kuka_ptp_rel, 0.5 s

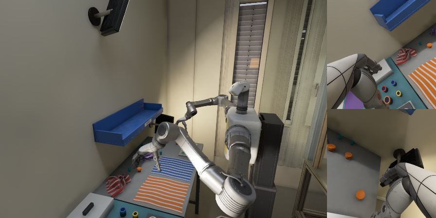R joints 33 91 -36 115 -120 62 -122, 537 -424 149, -1 0 -100, 97 -26 -1, 82, tips 11 2 134, 25 100 136, 6 100 135, -11 101 131. L joints -1 85 22 133 77 -81 41, 489 464 315, 0 0 -100, -100 0 0, 104, tips 9 10 133, 25 -112 135, 7 -113 135, -11 -113 131. Torso joints 753. Base. Camera 159 1179 831, 31 -91 -28, -95 -32 -1

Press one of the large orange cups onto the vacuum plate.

R: PTP_REL {A1 -0.89, A2 -5.72, A3 -3.15, A4 -4.92, A5 -1.64, A6 -7.64, A7 -10.50}
R: GRIP(59.1)
R: SET_thumb({thumb_x 0.5, thumb_y 10.0, thumb_z -0.2})
R: SET_index({index_x 0.0, index_y -7.0, index_z -0.3})
R: SET_middle({middle_x 0.0, middle_y -7.2, middle_z 0.0})
R: SET_ring({ring_x 0.0, ring_y -8.4, ring_z 0.0})
